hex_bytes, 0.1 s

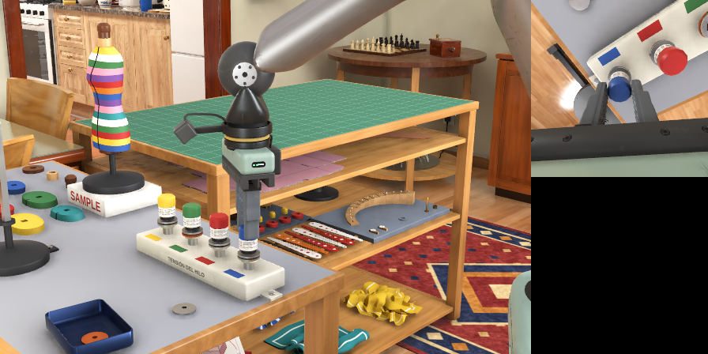R -26 370 994, 0 100 0, -28 0 96, 28. Base. Camera 465, 0 29 96, 100 0 0

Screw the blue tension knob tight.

800800800800800800A33800800800
